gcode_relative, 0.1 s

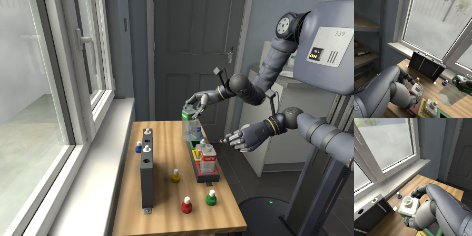R 520 -165 211, 66 22 -72, 26 -96 -5, 44, tips 15 14 124, 24 73 126, 6 73 125, -10 42 57, -22 41 51. L 435 -3 179, 49 -66 -57, -80 -59 0, 16, tips 15 -25 125, 15 -68 125, 6 -44 74, -10 -40 66, -21 -39 59. Camera 776 546 556, -25 -86 -44, -97 26 3

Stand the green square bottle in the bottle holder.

T1 G91 G1 X-11.3 Y-6.8 Z-0.5 A0.3 B0.2 C-3.7 S29.4
T2 G91 G1 X0.0 Y0.1 Z-0.5 A0.0 B0.0 C0.0 S15.2
